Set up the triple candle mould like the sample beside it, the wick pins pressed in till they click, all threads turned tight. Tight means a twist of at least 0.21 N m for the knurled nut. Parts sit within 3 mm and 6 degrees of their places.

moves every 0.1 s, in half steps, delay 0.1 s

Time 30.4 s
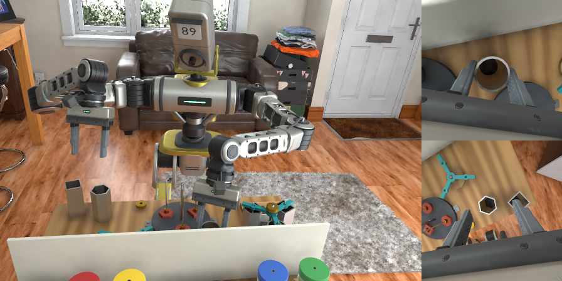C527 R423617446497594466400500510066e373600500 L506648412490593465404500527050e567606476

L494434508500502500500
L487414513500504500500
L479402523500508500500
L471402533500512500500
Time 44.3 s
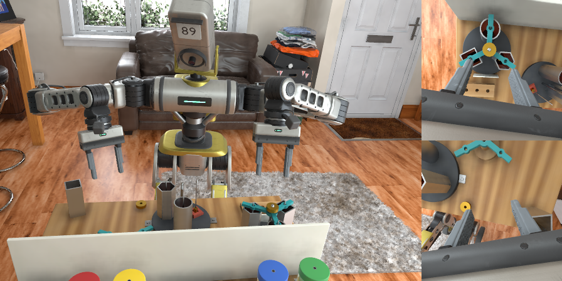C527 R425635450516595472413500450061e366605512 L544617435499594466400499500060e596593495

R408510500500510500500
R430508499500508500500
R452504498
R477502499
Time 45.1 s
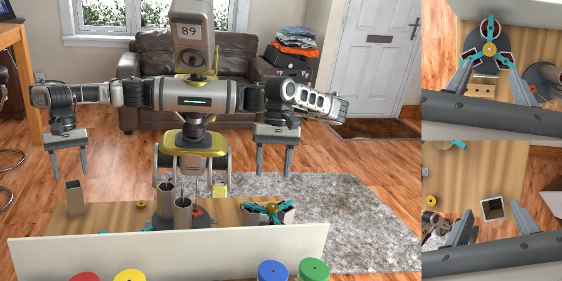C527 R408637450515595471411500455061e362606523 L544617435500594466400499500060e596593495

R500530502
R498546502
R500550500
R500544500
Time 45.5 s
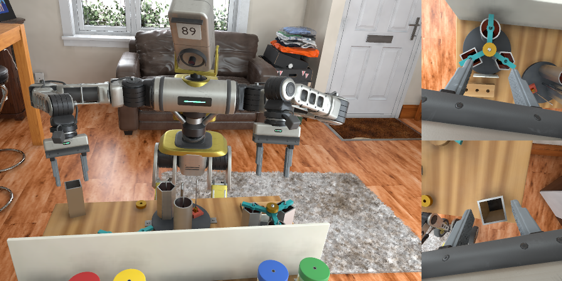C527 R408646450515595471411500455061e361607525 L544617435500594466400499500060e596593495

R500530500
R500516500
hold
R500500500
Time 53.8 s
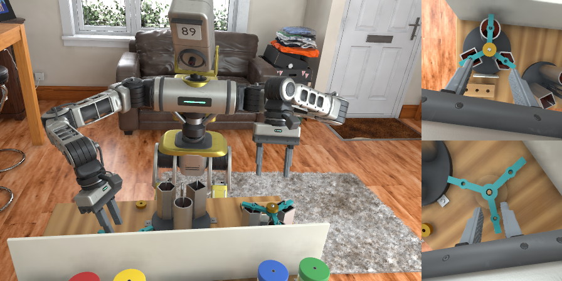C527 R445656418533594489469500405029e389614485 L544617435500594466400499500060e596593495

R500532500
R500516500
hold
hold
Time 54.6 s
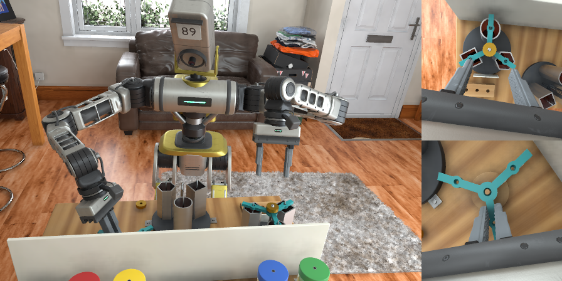C527 R445660418533594489469500405011e389616485 L544617435500594466400499500060e596593495

R500496500
R500480500
R502458502
R510432508500502500500e498464498
R518414516
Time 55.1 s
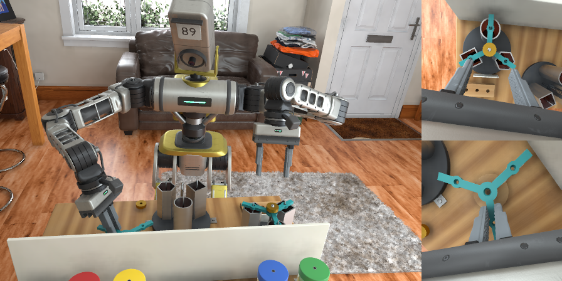C527 R446652419533594489469500405011e389612484 L544617435500594466400499500060e596593495

R531408530
R548410540500502500500
R558420550500504500500
R566432559500504500500
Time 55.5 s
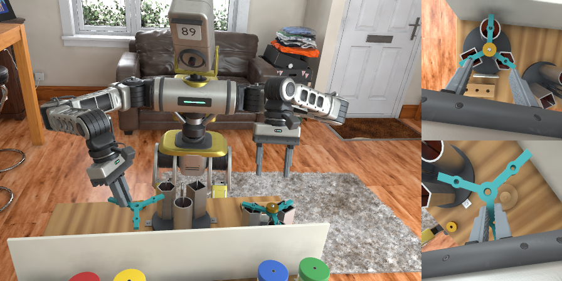C527 R455633427532594488467500406011e390604483 L544617435500594466400499500060e596593495

R574452565502504500500
R579476570502504500500
R575500567
R566514559500502500500
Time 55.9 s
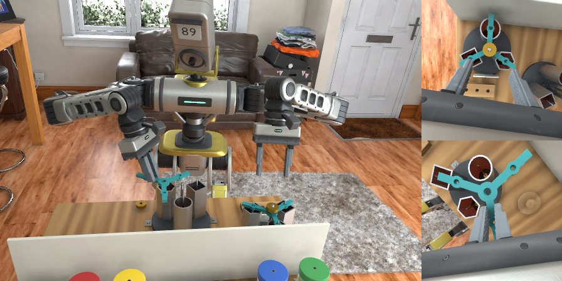C527 R471627441532594488465500406011e394600481 L544617435500594466400499500060e596593495

R549518544
R533514529502502498500
R515508513
R505502503500500500500
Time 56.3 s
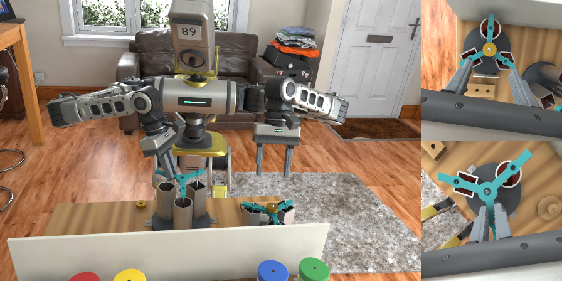C527 R479630448532594488463500407011e397601479 L544617435500594466400499500060e596593495

hold
hold
R500512500
R498526500502500502500
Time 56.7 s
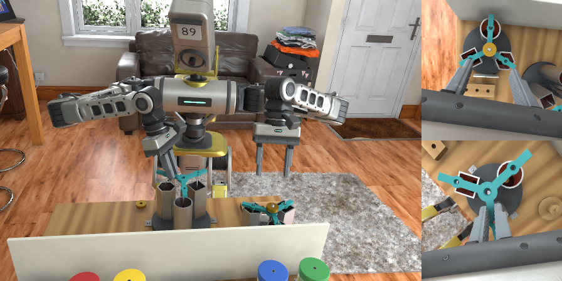C527 R479631448532594487463500407011e397601479 L544617435500594466400499500060e596593495

R498534500
R500534500500500500500
R500532500
R500526500
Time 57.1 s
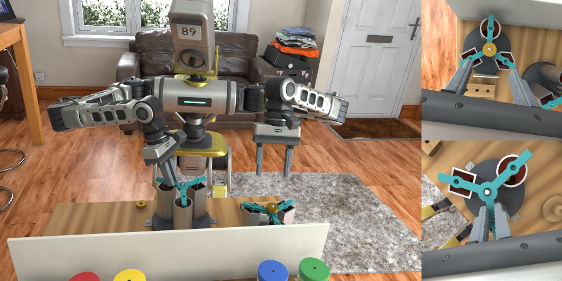C527 R479638448531594488463501407011e397605479 L544617435500594466400499500060e596593495

R500514500
hold
hold
R500504500500500502511
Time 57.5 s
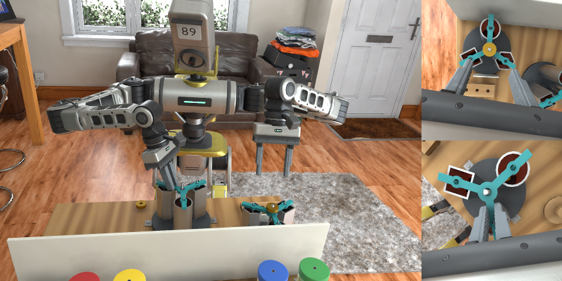C527 R479640448532594488463500407011e396606480 L544617435500594466400499500060e596593495

hold
hold
hold
R500498500
R500484500
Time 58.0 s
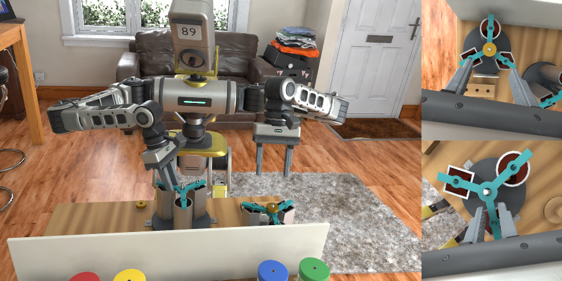C527 R479640448531594488463500407022e396606479 L544617435500594466400499500060e596593495

R496468501500502500526
R479458509503508503500
R461460519506516509500
R446482526509522512500
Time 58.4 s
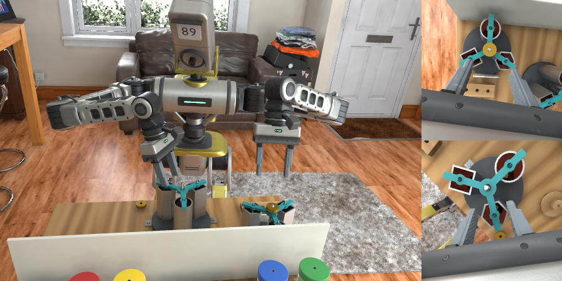C527 R475633450528595488458501409048e395601480 L544617435500594466400499500060e596593495

R439508530512526516500
R443534527512530516500
R452552523512530516500
R457562520512530518500
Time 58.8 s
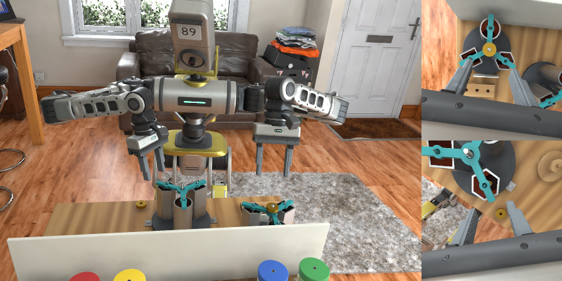C527 R463638456515599492440502420048e389602484 L544617435499594466400499500060e596593495

R461566519512528518500
R465562518511526514500e488512509
R469554515509524512500
R478538511506518509500
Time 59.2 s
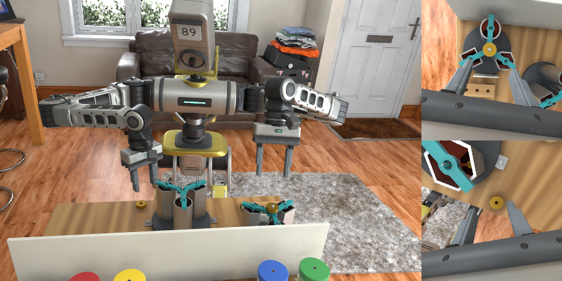C527 R455652460502600498424500435048e387605486 L544617435500594466400499500060e596594495

R487524507506510507500
R493512504503504503500
hold
hold
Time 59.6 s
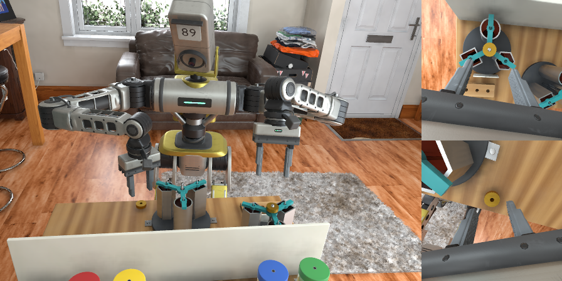C527 R454655461500600500422500438048e386606486 L544617435500594466400499500060e596594495

hold
R500514500
R500532500
R498550500
R500556500
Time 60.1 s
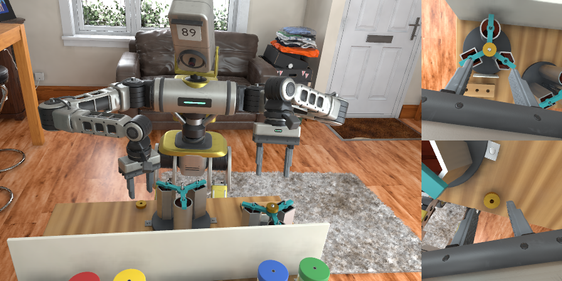C527 R454659461500600500422500438048e386609486 L544617435500594466400499500060e596594495

R500548502
R500534500500500500460
R500516500500500500460
R500506500500500500460
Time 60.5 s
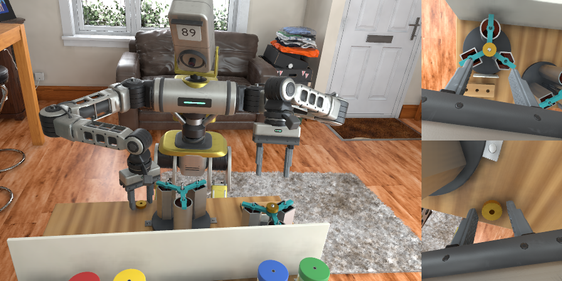C527 R454668461500600500422500437031e386612486 L544617435500594466400499500060e596594495

hold
R500500500
R500484500 L500500500
R500462500500494500500
R504434499500472500500
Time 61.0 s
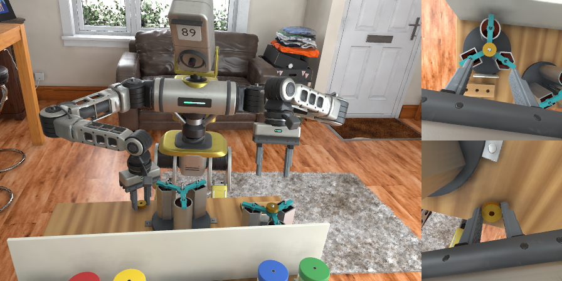C527 R453666461500600500422500437031e386611486 L544617435500594466400499500060e596594495

R509416496500448500500
R513418493500428500500
R515430493500414500500
R515440493500408500500
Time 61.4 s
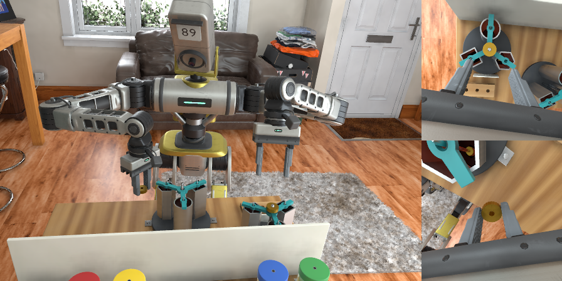C527 R455650460500600500454500411031e389604484 L544617435500594466400499500060e596594495

R515444495500408500500e522474487
R515446493500408500500e520466489
R515450493500406500500e517456494
R517454492500406500500e518456496
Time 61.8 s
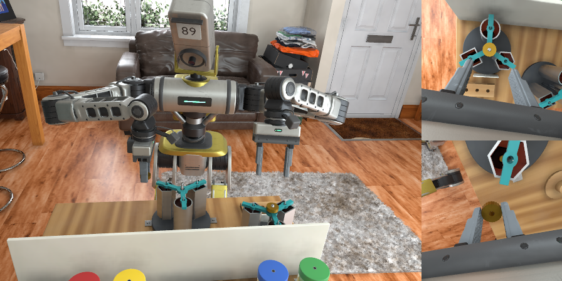C527 R459638458500600500521500402031e393597482 L544617435500594466400499500060e596593495

R523456491500406500500e521456495
R526464488500408500500e528470490
R531472485500408500500e534470488
R537482481500406500500e540480485
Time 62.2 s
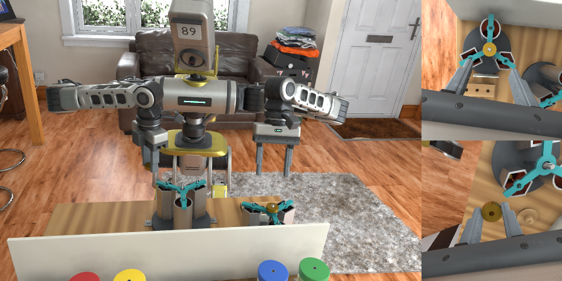C527 R464629456500600500583500444031e399589480 L544617435500594466400499500060e596593495

R543488480500406500500e543490482
R546496477500406500500e547502479
R548502477500406500500e549508479
R548508477500406500500e549502483
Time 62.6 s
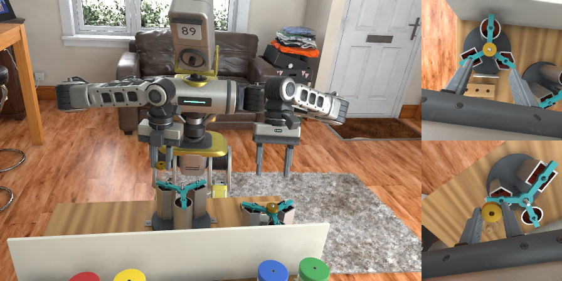C527 R473627451500600500600500501031e409589476 L544617435500594466400500500060e596593495

R549510479500408498500e546492488
R545510480500416498500e543494490
R539512481500424500500e541506489
R528512486498442500500e529508491
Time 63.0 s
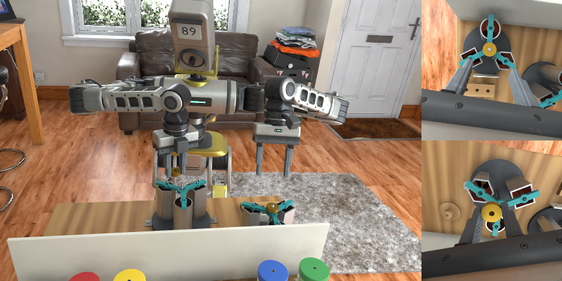C527 R484630446500600501575500566031e418589473 L544617435500594466400500500060e596593495

R519508492498462500500
R507504496500482500500
R502502500500494500500
hold
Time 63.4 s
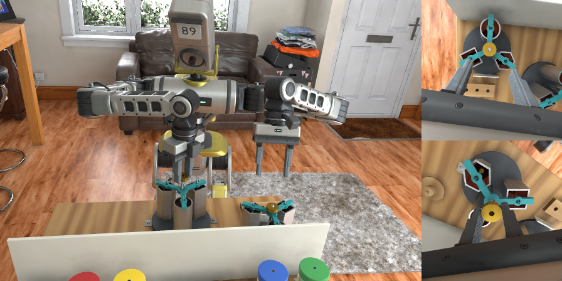C527 R486631445500600500562500578031e421589473 L544617435500594466400499500060e596593495

hold
R500508500500500498500
R500516498
R500522498
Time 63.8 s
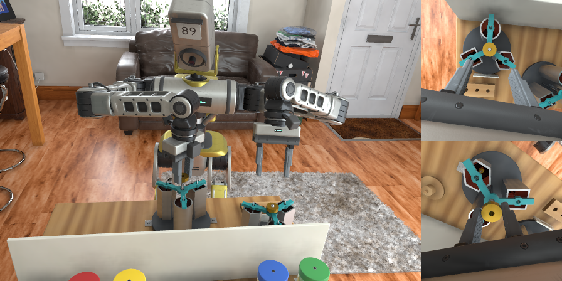C527 R486632445500600500562500578031e420590473 L544617435500594466400499500060e596593495

R500522500
R500522500
R500518500500508500500
R500510500500544500500
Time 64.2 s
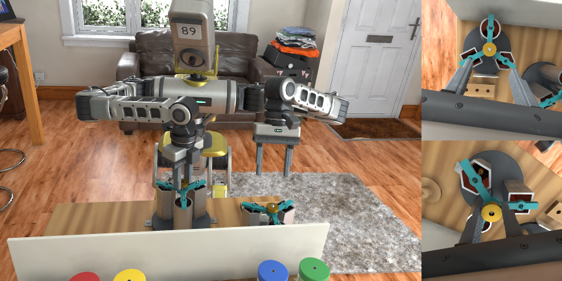C527 R486637445500600500563500578031e419592472 L544617435500594466400499500060e596593495

R500506498502584500500
R500506498502606500500
R500506498502610500500
R502506498502610500500
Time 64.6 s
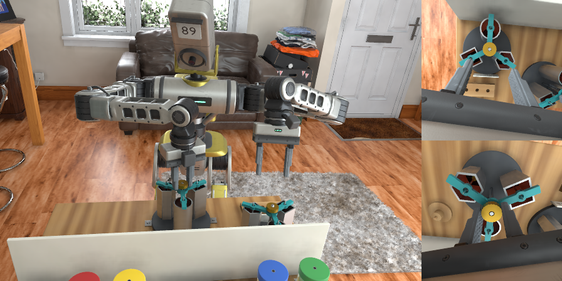C527 R486637445500600500598500520031e419591473 L544617435500594466400499500060e596593495

R502506498500610500500e499486504
R502506498500610500500
R502506498500610500500
R502506498500612500500
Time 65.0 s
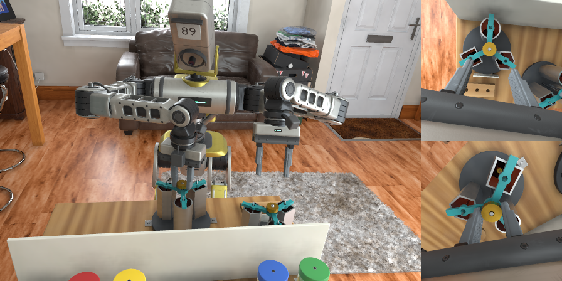C527 R486637445500600500588500452031e420589473 L544617435500594466400499500060e596593495

R502506498500612500500
R502506498500610500500
R502506498500610500500
R502506498500610500500
